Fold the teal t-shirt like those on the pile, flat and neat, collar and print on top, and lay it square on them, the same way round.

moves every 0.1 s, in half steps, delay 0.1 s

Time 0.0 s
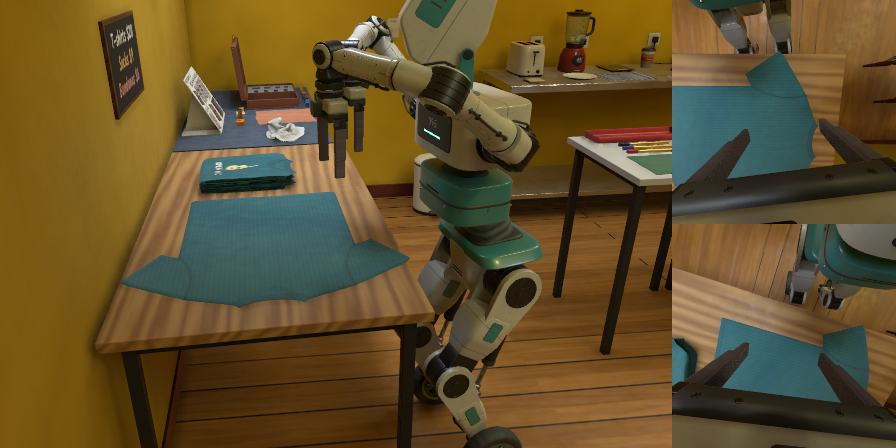C524 R510620664500600500528500404128e531547736 L496611584500600500528500404128e554555537

hold
R498502504 L504502502
R496504512500500500494 L512506506500500500493
R492506524500502500500 L520510512500502500500
R490510532500502500492 L528516516500504500486
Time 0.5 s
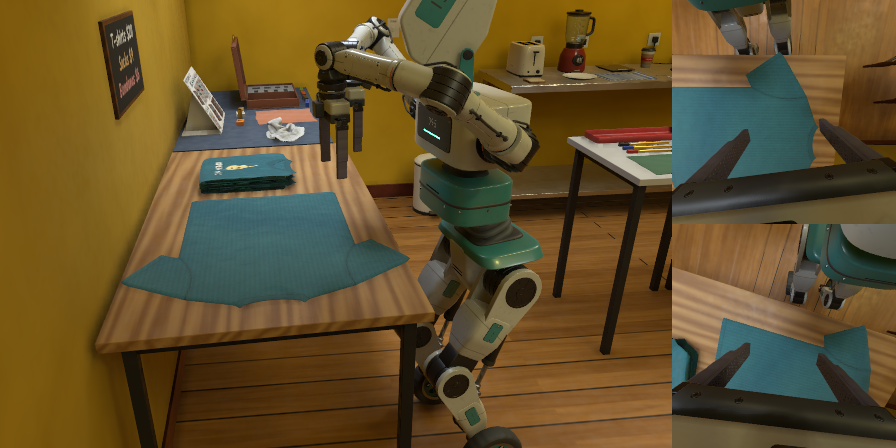C524 R510620666500600500528500404122e531548737 L498612585500600500528500404128e554555537

R487514542500502500500 L536522519
R485520550500504500492 L542528521500502500492
R483524554500504500500 L548532525500504500500
R481528558502504500493 L552538525500506498492e510500488
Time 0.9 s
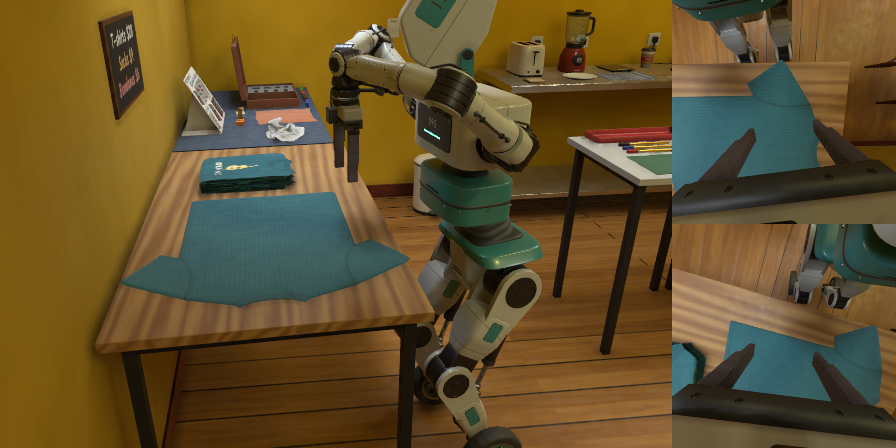C524 R507624675500600499526499403107e533554745 L506617589499600500526500403106e556555534

R481532558502506500500 L552542525e510500490
R483534556502506500492 L550542523502504500491
R485534552 L546544519500506500500
R485536550500504502492 L544544517500506498492
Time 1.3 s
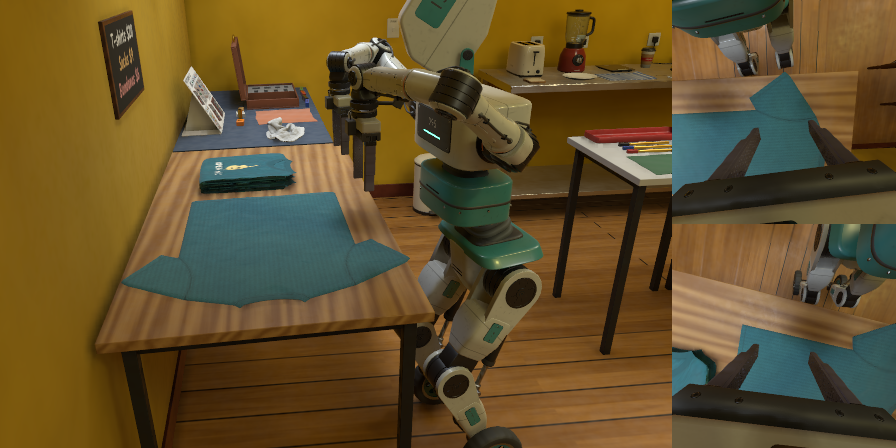C524 R503631688501600500522500402092e536566754 L517626595499600500522500403089e558556532

R485540546500506502500 L542548517500504498500
R487540544502506500492 L538548515500504500492
R489540540502504500500 L536548511502506500500e496506498
R489542536502504500493 L534550512502506500491
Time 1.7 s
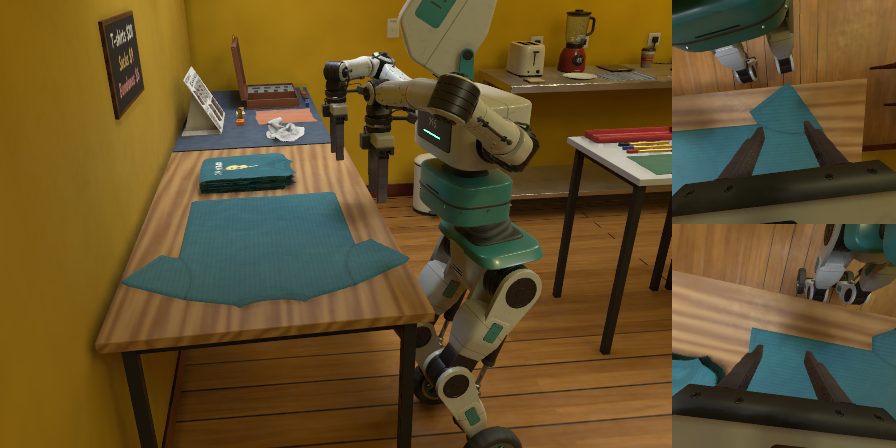C524 R500639698500600500519500402076e539578761 L526637598499600500519500402073e557558531

R490544532502506500500 L532552512500504498500
R492546530500506500495 L528552510500504498494
R492546526500504502500 L522552506500504500500
R492546522 L520552506500504500500
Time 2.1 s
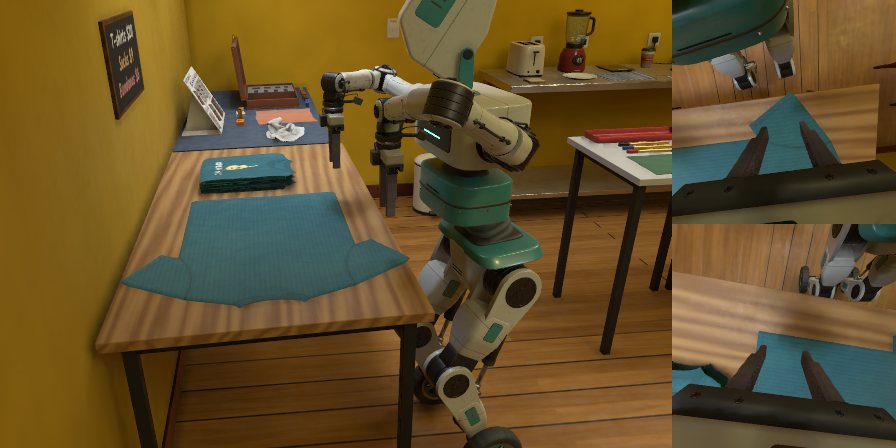C524 R498649705501600499515499401064e542590764 L533648600500600500515500401058e554560531

R494550520502502500500 L520554504e484514506
R496554518 L518558500500502500500e486516506
R498554516 L516558498e484520504
R498552514 L514556496
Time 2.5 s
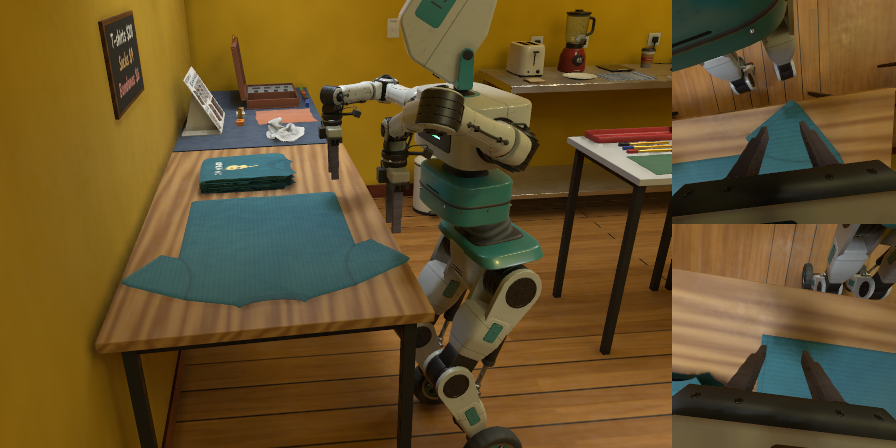C524 R497661709501600500514500401064e545599766 L537660601500600500513500401058e551564532

R498548510 L512548494
R500542506 L508542494
R500530504 L506532496
R500522502 L504522496
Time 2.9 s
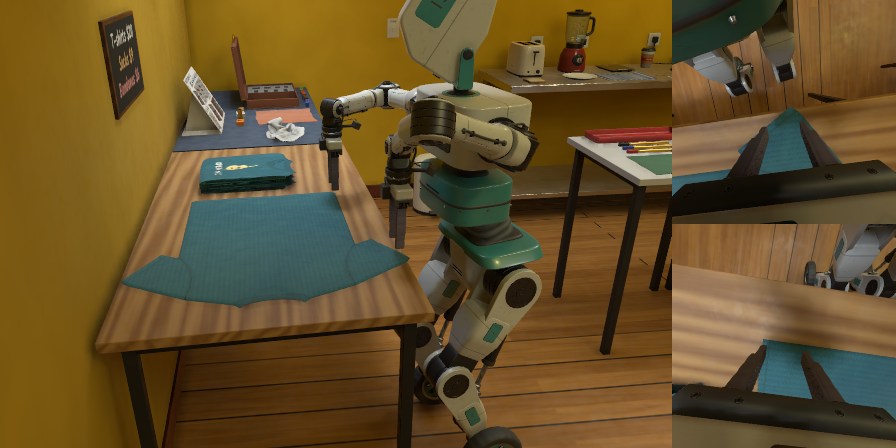C524 R496671711500600500514500401064e547605766 L539671600500600500513500401058e548570533

R500514502 L502512498
hold
hold
L500500500
R500502500 L500504498
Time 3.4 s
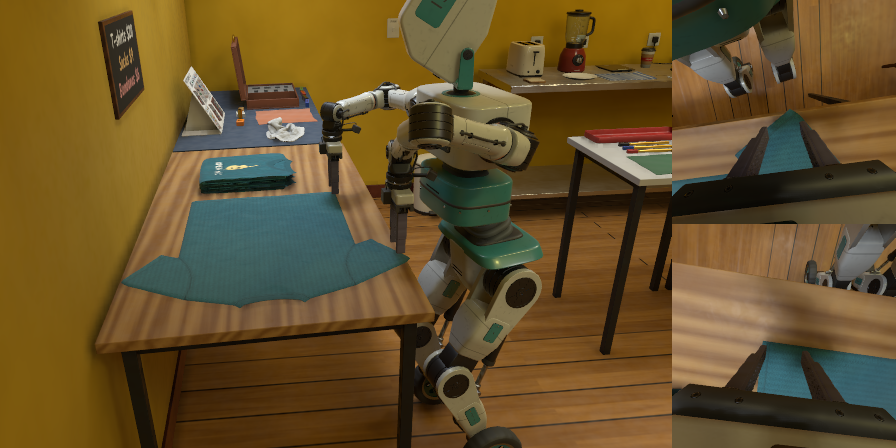C524 R496673711500600500514500401064e547605766 L540673599500600500513500401058e547571533

R500508500 L500508498
R500510500 L500510498
R500510502 L498510498
R500512502 L498510498
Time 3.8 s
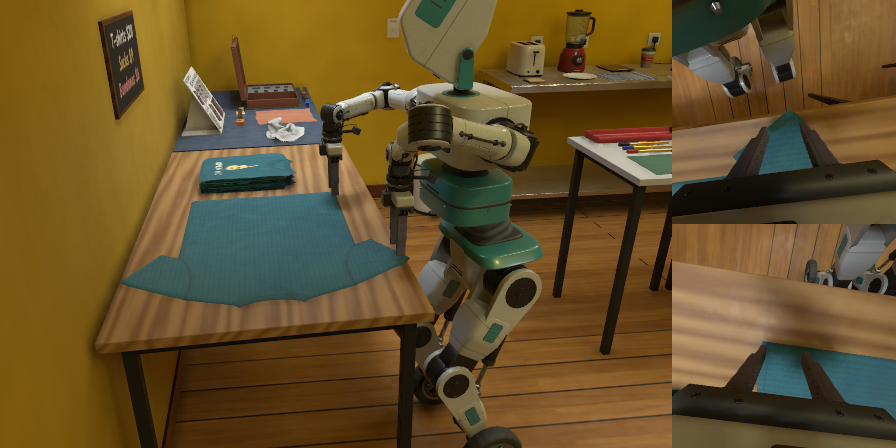C524 R496675711500600500514500401064e547605766 L540675599500600500513500401058e546572533

R502512500 L500512498
R500510500 L500512498
R500512500e502500502 L500512498
R500512500e502500502 L500510500
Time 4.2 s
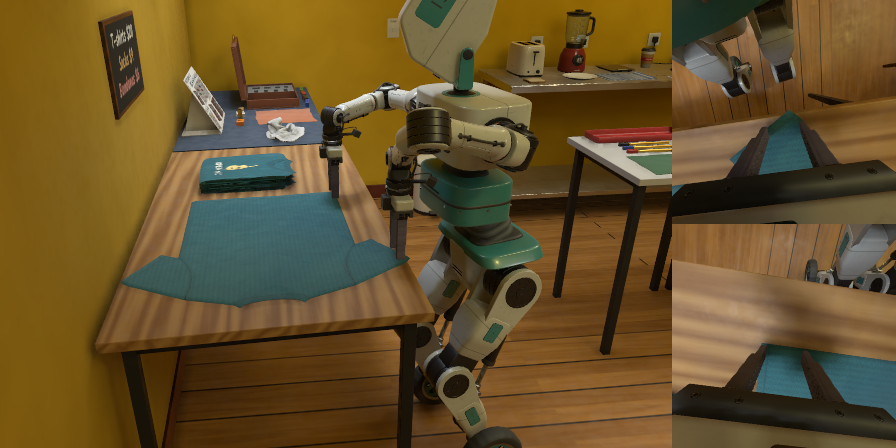C524 R496677712500600500514500401064e547606766 L540677599500600500513500401058e546574533

R500510500e500500500 L500510500
R500510500e502498502 L500512500
R500512500e502500502 L500512500
R500510500e498496500 L500510500
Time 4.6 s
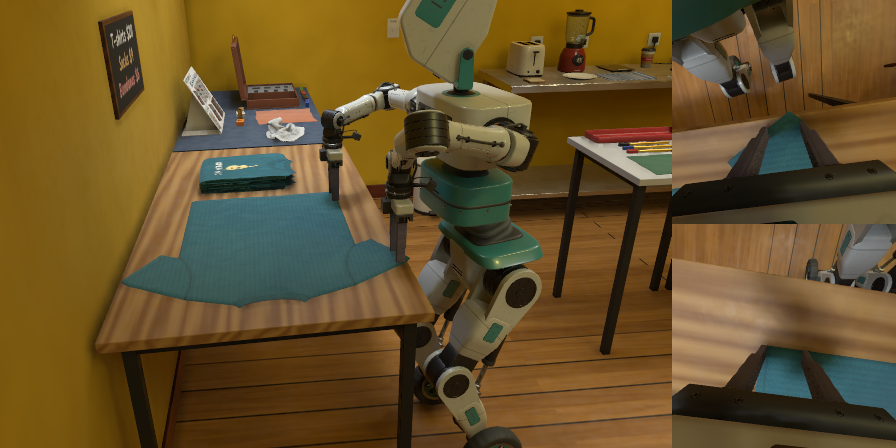C524 R497680712500600500514500401064e547605766 L540680598500600500513500401058e545575533

R498508498e500498502 L500508500
R500508500e502500502 L500508500
R500500500 L500500500
hold
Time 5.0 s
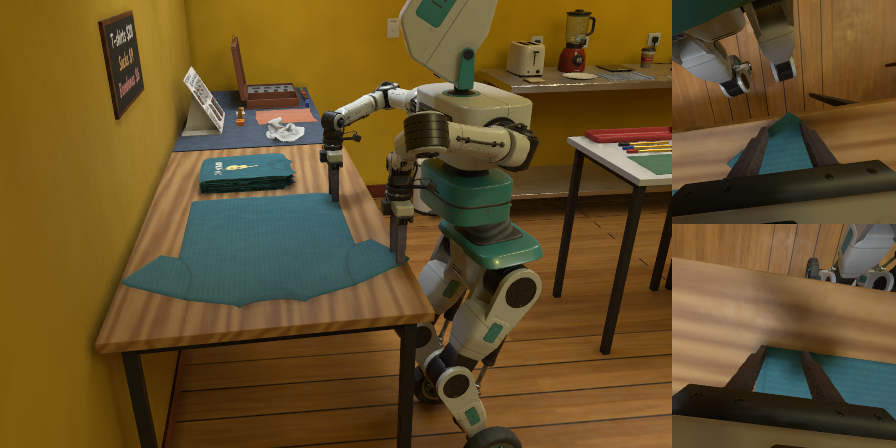C524 R496680712500600500514500401064e547605766 L540680599500600500513500401058e544576533

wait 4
L500502500
R500502500 L500504500
R500504500 L500506500
L500508498
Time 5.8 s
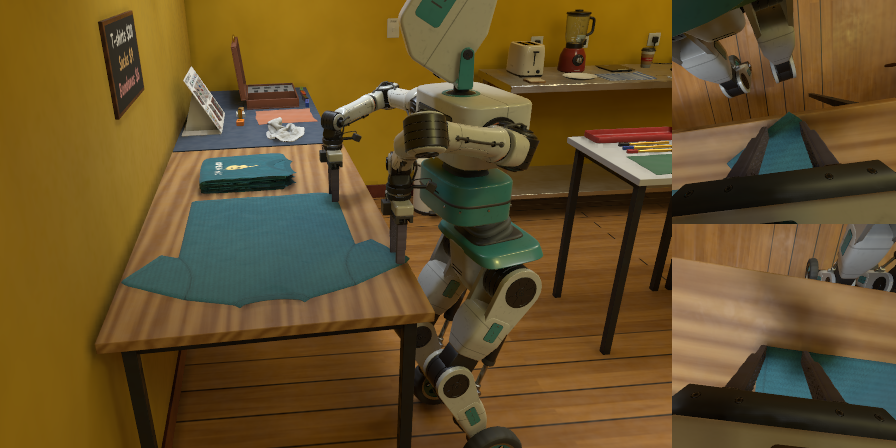C524 R496680712500600500514500401064e547605766 L540680599500600500513500401058e544576533

R500504500
R500506500498500500500
hold
hold
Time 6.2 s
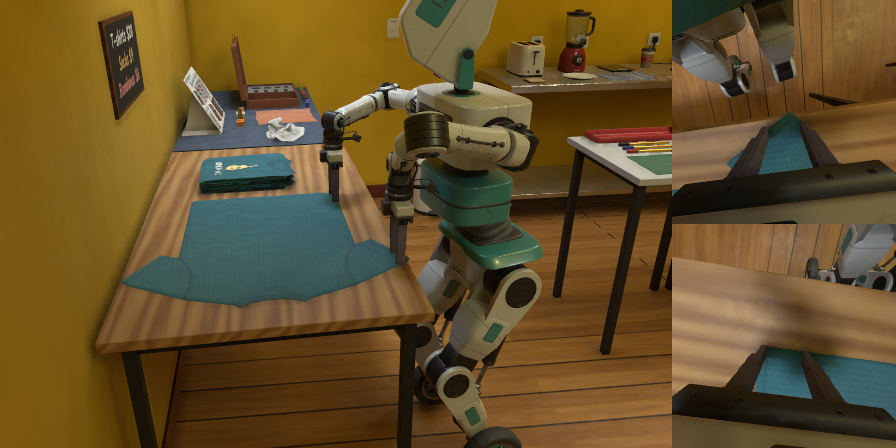C524 R496680712500600500514500401064e547605766 L540680599500600500513500401058e544576533

R500504498500500500493 L500506500500500500494
R500504496
R500506494500500498490 L500508500500500498490
R502504494
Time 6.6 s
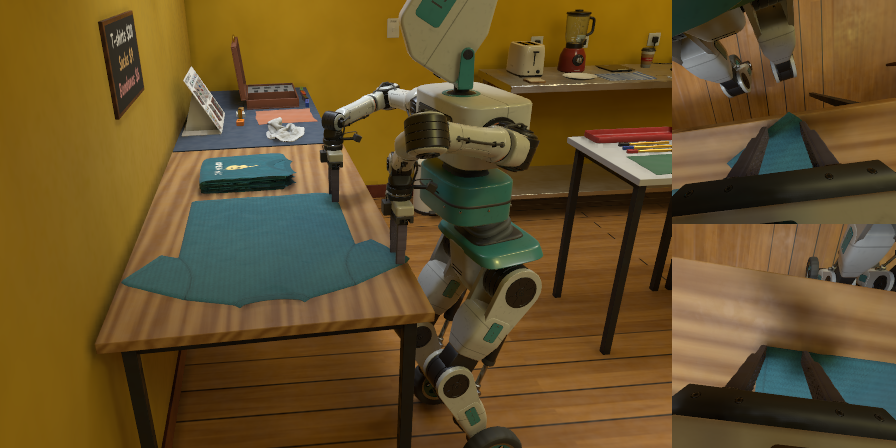C524 R496680711499600500514500401064e547605766 L540681599499600501513501401055e545576533

R502504494498500500500 L500506498498500500494
R502504494498500500492
R502506494498500498490 L500506498500500498495
R502506494500500498495 L500506498500498498500
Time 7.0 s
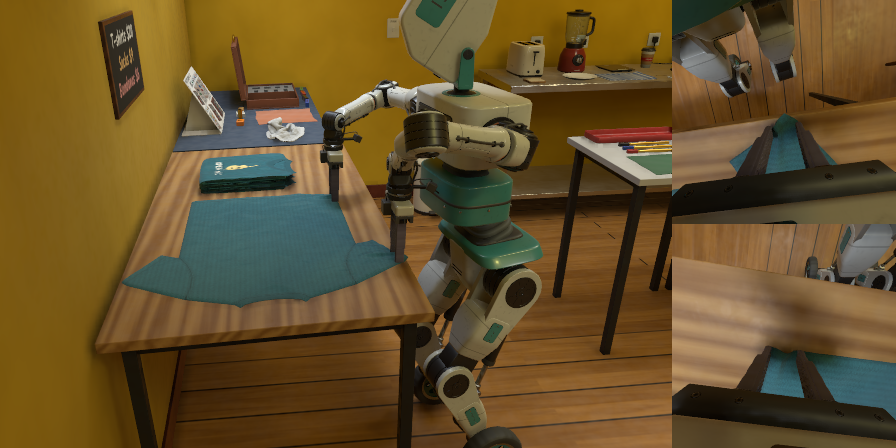C524 R496680710499600500514500401044e546603766 L539680599499600500513500401038e544576533

R502504494500500500490 L502508498500498500494
R502504494
R502506494498500498497 L502506498498500498495
R502506494
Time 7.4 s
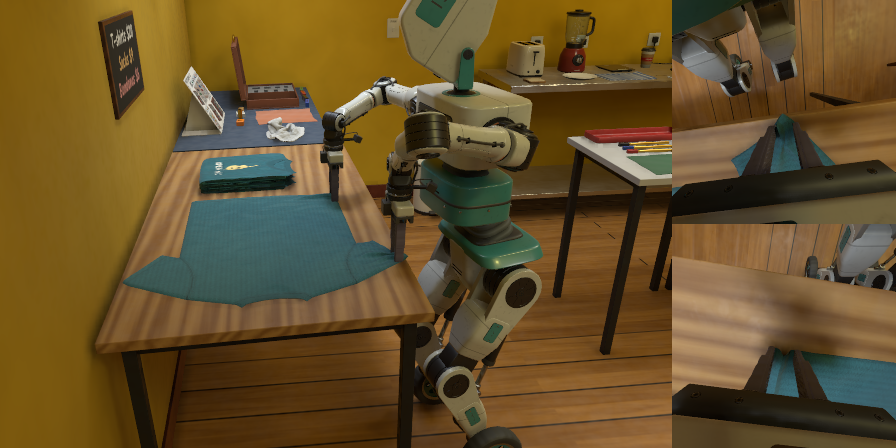C524 R496680709499600500514500401032e545600766 L539680599499600501514501401028e545576533

R502506494500500498493 L500508498500500498495
R504506494
R504504494498500500495 L502508498498500500495
R502506494 L502508498498500500500
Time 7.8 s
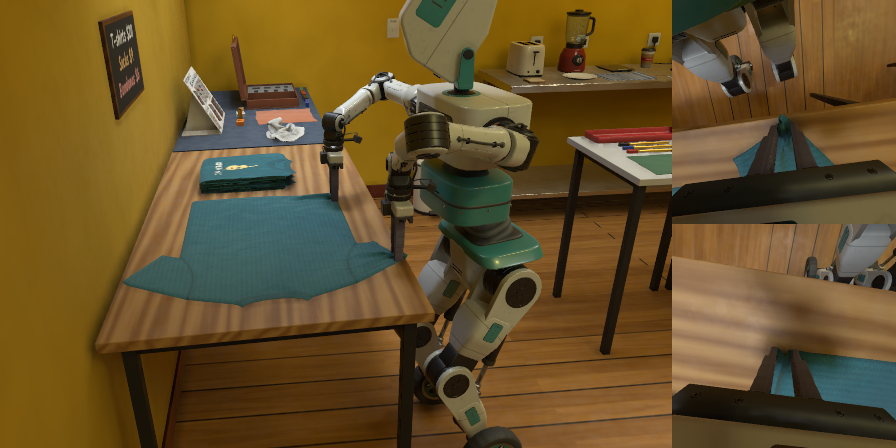C524 R497680708499600500514500401021e542596765 L539681599500600501514501401019e545576533

R502506494500500498494 L502506498498500498494
R502506494500500498500 L502508498500500498500
R502504494498500498495 L502508498500500498496
R502504494
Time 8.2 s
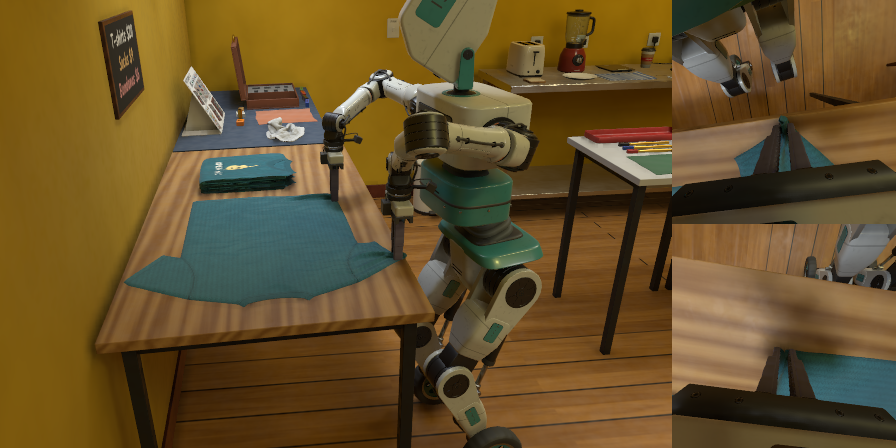C524 R497680707499600500514500401010e541594765 L539680599499600501513501401011e544576533

R502506494500500498497 L502508496498500498496
R502506494 L502506496
R502504494
R502504494
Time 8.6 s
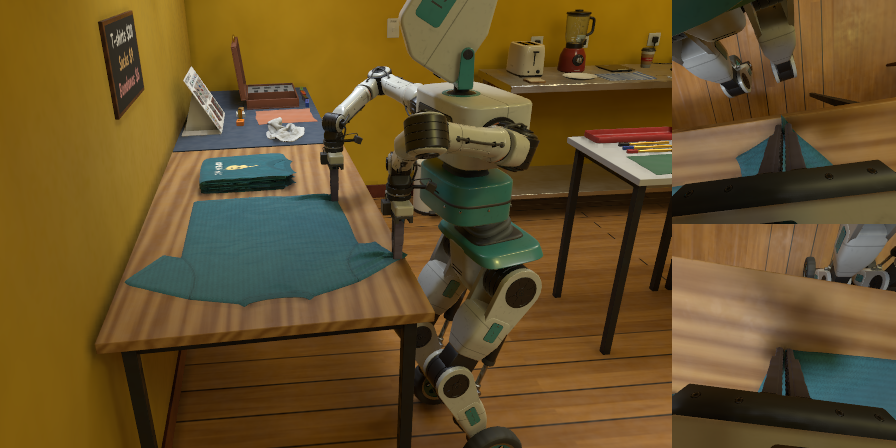C524 R497680706500600500514500401005e540591764 L539680599500600501513501401005e544576533

R502506494
L502508498
hold
hold
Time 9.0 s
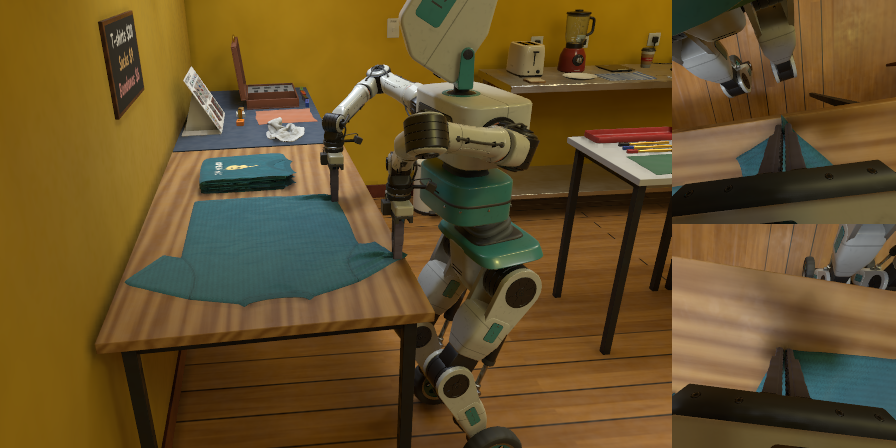C524 R497680705500600500514500401005e539589763 L539680599500600500513501401005e544576533

hold
hold
L502506496
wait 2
R502502500 L502502498
R504498500 L502498498
R504492500500500500495 L502492498
R502488500 L502486498
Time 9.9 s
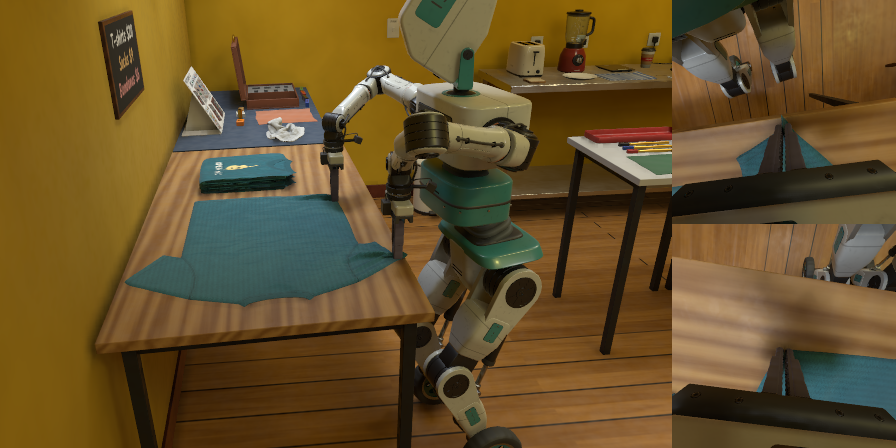C524 R497680705500600500514500401005e539590763 L540680599500600500513500401005e545576533

R500486502 L502482500500498500500
R500486502 L502482500
R502488502 L502486502
R502492502 L502490500
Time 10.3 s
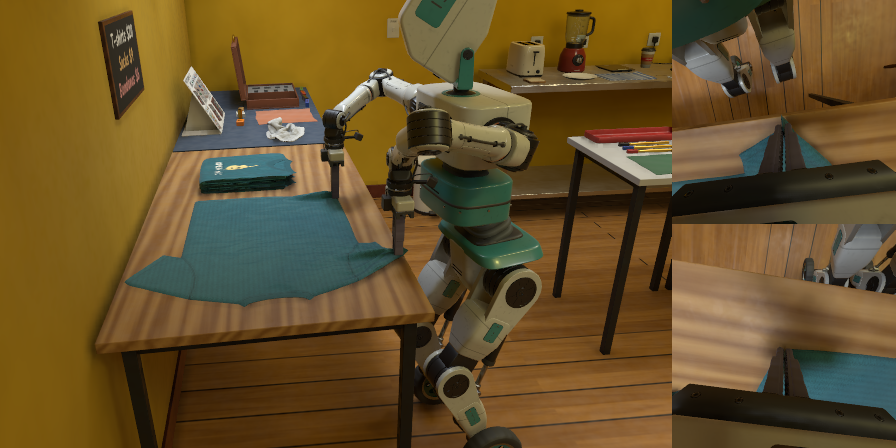C524 R497677705500600500514500401004e541593764 L540677598500600500514500401005e546574532

R500496502
R500498502500500498500
R500500500 L500500500
R500500500500500500500
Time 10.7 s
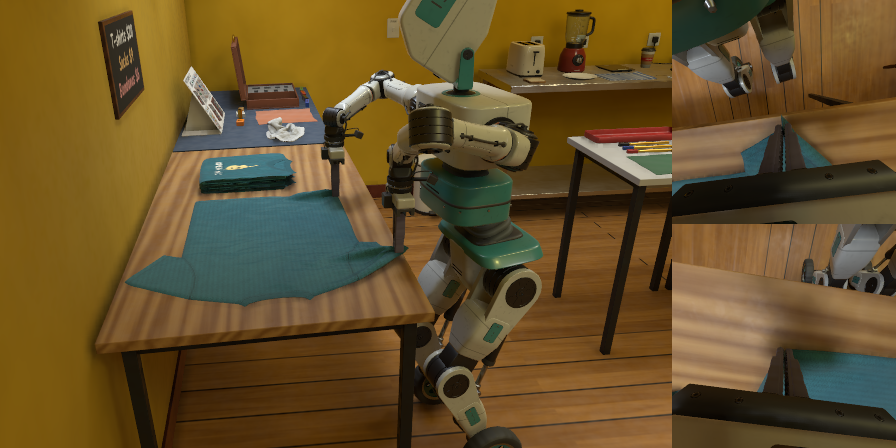C524 R498676706500600500514500401004e542594765 L540675598500600500514500401005e547573532

hold
L500500500498500500500
hold
hold
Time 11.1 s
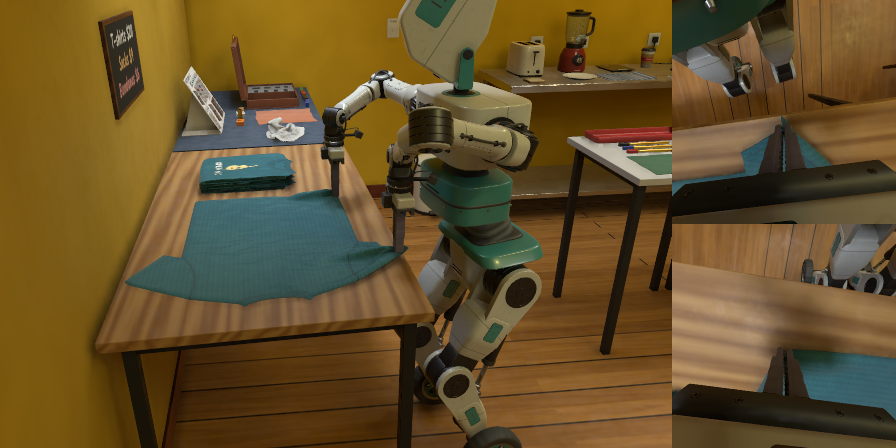C524 R498676706500600500514500401004e542594765 L540675598500600500514500401005e546573532

hold
B493500500
B481500500
B467500500
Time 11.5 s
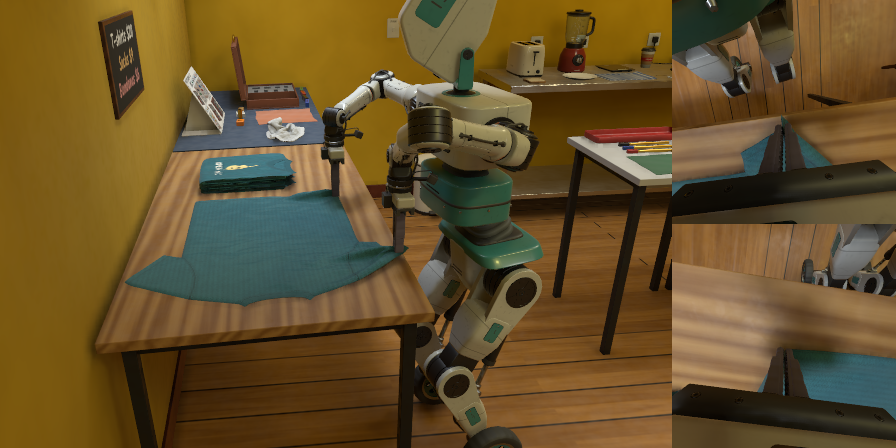C524 R498676706500600500514500401004e543594765 L540675598500600499514499401005e547573533

B455500500
R502500500 B446500500
B441500500
B440500500
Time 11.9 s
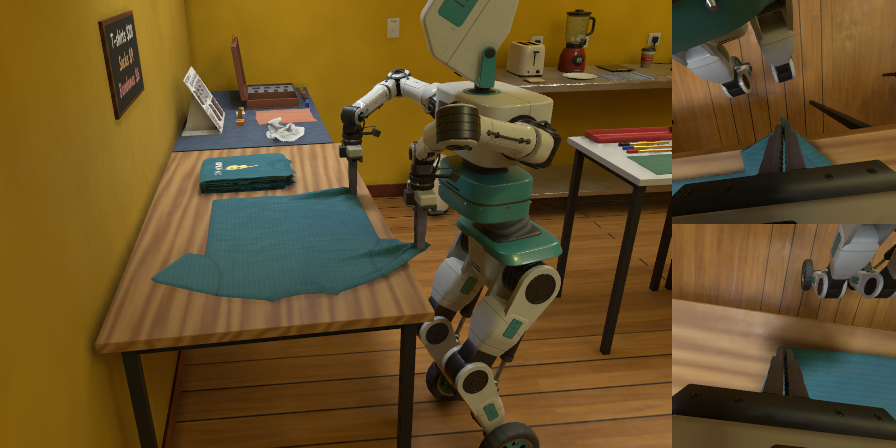C524 R516676711500600500514500401004e560594770 L558675604500600500514499401005e564573538

B443500500
B450500500
B459500500
B472500500
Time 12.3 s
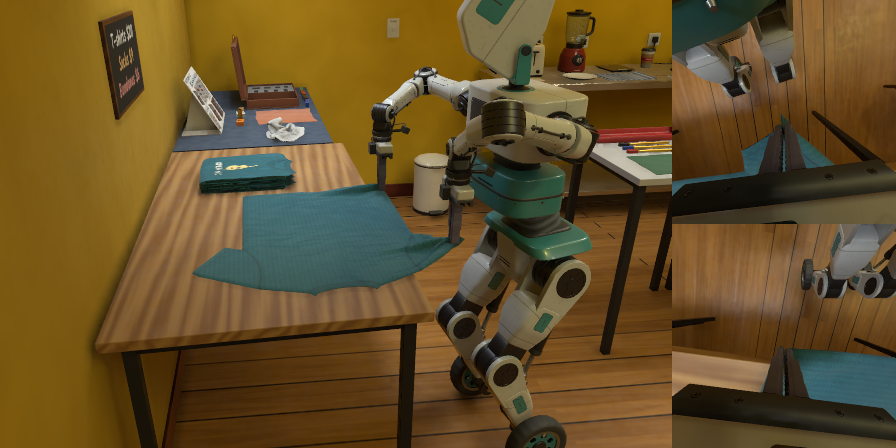C524 R540676718500600500514500401004e584594777 L583675611500600499514499401005e588573545

B486500500
hold
hold
hold
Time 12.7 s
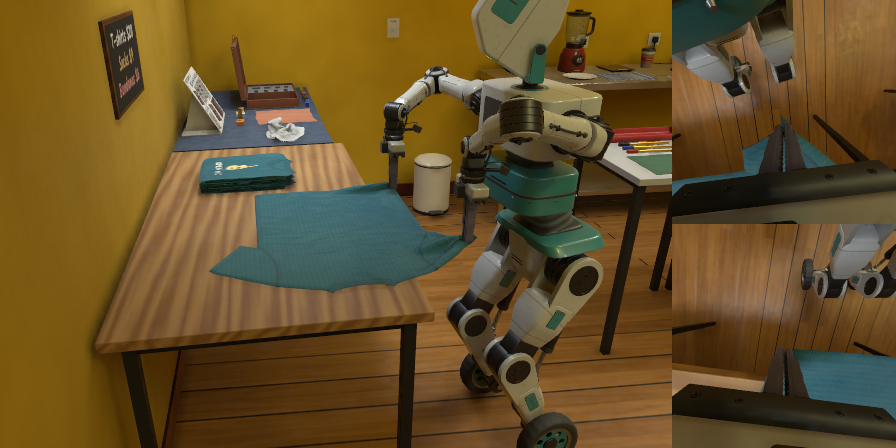C524 R548676720500600500514500401004e592594780 L590675613500600499514499401005e596573547

hold
hold
hold
R498496500 L498490500
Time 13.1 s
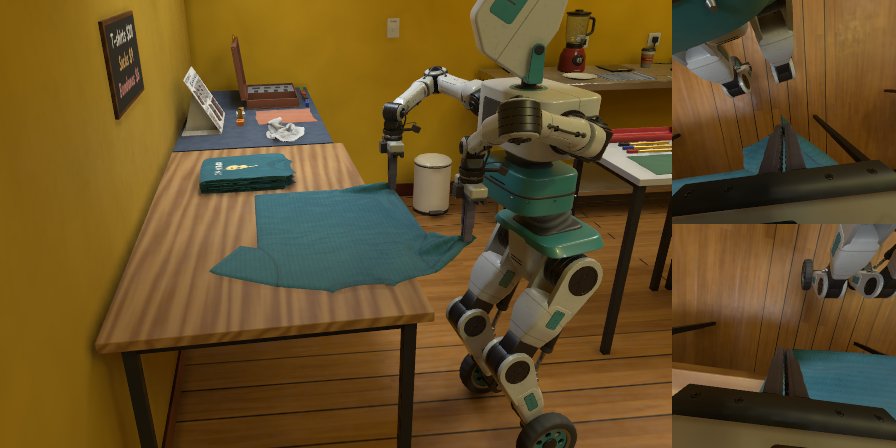C524 R547676720500600500514500401004e592594779 L590675613500600499514499401005e596573547

R496492498 L496480500502502500500
R496488498502500498500 L492474500
R496486500 L492470498500500498500
R494484500500500496500 L488460498
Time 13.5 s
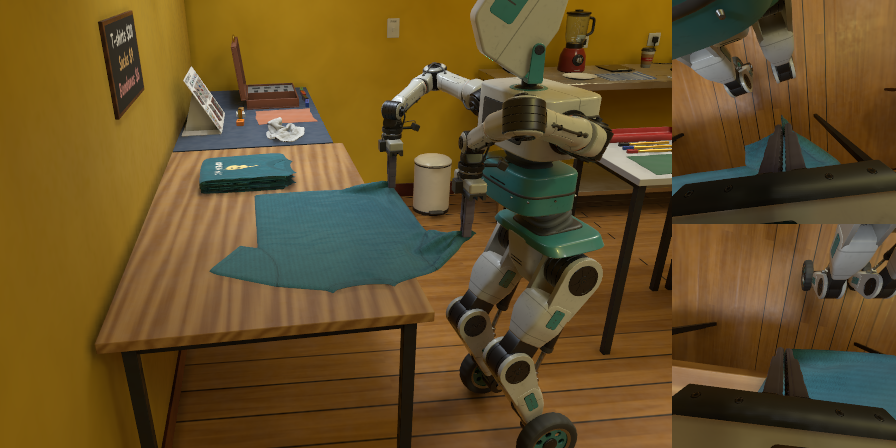C524 R547674720501600501514500401004e590591779 L589671613500600500513500401005e598572546

R492482500500500496500 L484454498500500498500
R490480498502500494500 L478450498500500496500
R488478498 L474446496500500496500
R486476498500500494500 L470446494500500496500e514480498
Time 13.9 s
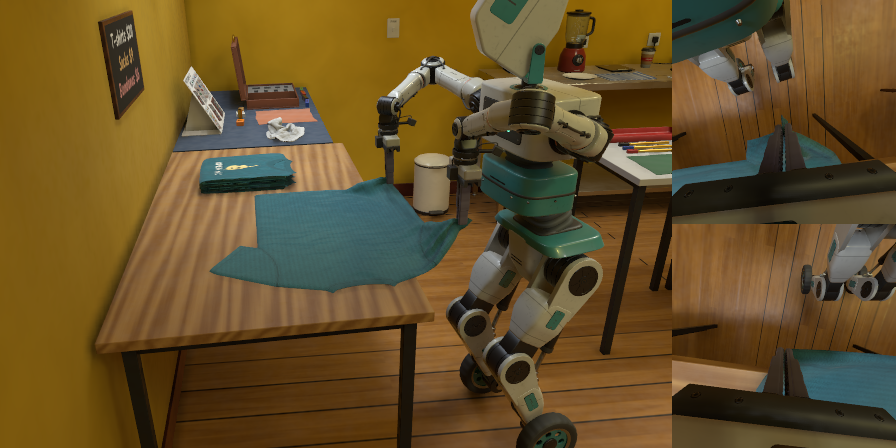C524 R545670720505600501514501401004e588585776 L585660613503600500514500401005e601568544

R484478498500500494500 L466448494e512480500
R482480496500500494500 L460452495500500498500e506486502
R480482496502500496500 L456454495500500498500e502490504
R478482498502500496500 L454458495500500496500e496494508
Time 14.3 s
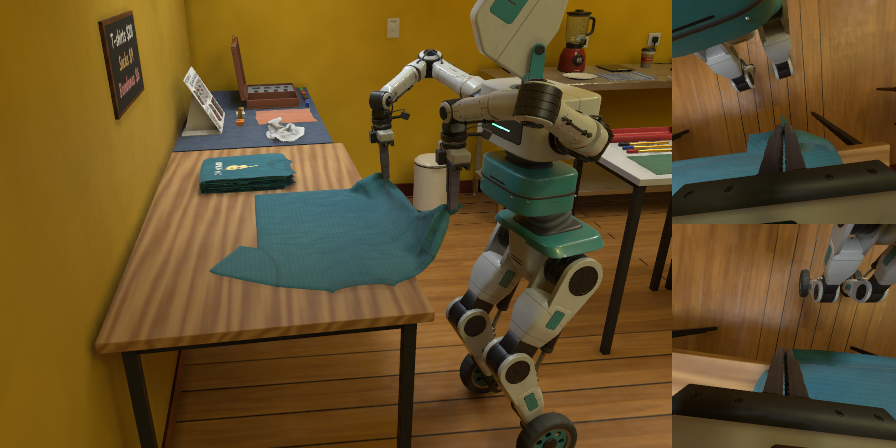C524 R541665719509600501514500401004e584578773 L577649611505600501514500401005e603564544

R478484498500500494500 L452460495e494496508
R476486496500500494500 L448466493500500498500e490496512
R476488496502500496500 L446468493500500498500e488498516
R474488496502500496500 L444472491500500498500e484500518
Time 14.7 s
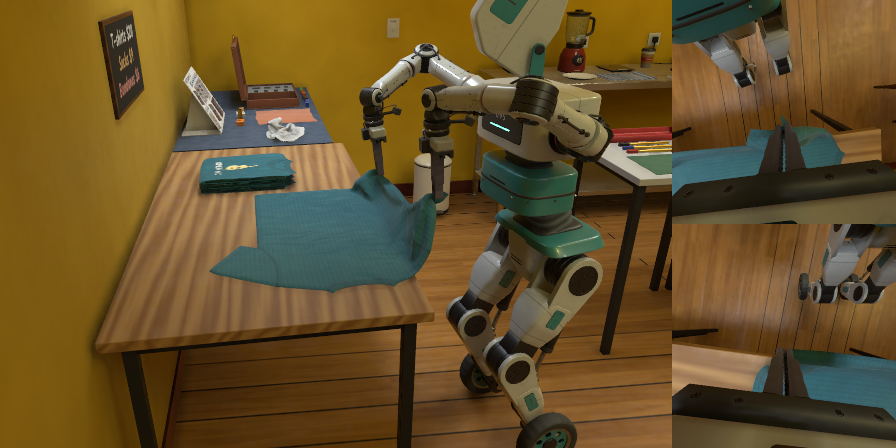C524 R537662719513599501514500401004e579573768 L567641610507600501514500401005e602563546

R474490496500500494500 L444476491500500496500e482502520
R474492496500500494500 L442480493
R474494496502500496500 L440484493500500498500
R472494496502500496500 L438488491500500498500
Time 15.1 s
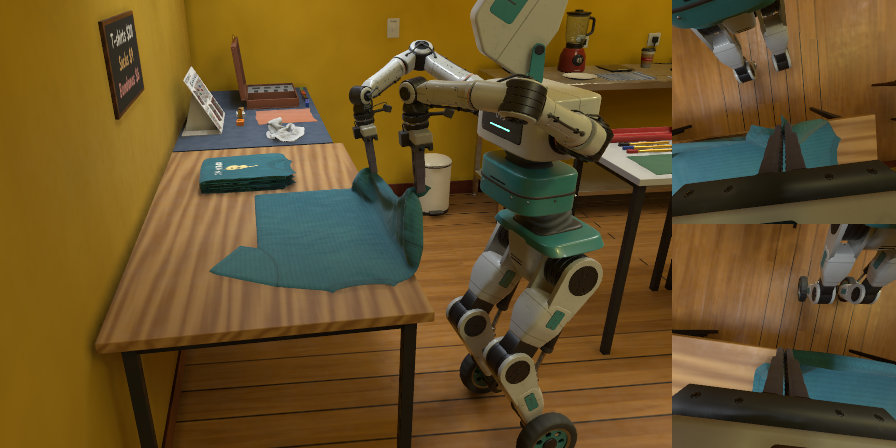C524 R531660718517598502514500401004e574569763 L553635608510600501513500401005e598564551

R472496496500500496500 L438492491500500498500
R472500496500500494500 L438496491
R472500496502500494500 L440500493500500498500
R474502498502500496500 L442504493
